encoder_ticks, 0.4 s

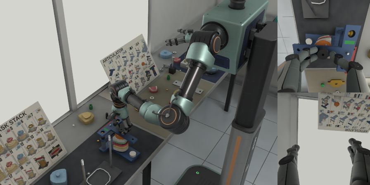R joints -30 9 138 0 -32 -89, 474 -244 1135, 97 4 -25, -7 99 -12, 126, tips 0 -75 146, 12 74 147, -12 74 147. L joints -13 50 110 48 -90 -168, 362 424 951, 0 0 -100, 100 -6 0, 31, tips 0 24 144, 12 -24 146, -12 -24 146. Torso joints 867. Base. Camera -378 1319 2019, 47 -66 -59, -82 -58 0
1707,2146,3615,2043,1686,1035,126,0,-75,146,12,74,147,-12,74,147,1897,2613,3295,2592,1026,132,31,0,24,144,12,-24,146,-12,-24,146,867,0,0,2048

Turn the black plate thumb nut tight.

1706,2146,3615,2043,1687,1035,126,0,-75,146,12,74,147,-12,74,147,1893,2621,3298,2596,1032,480,33,0,26,145,12,-24,146,-12,-25,146,867,0,0,2048
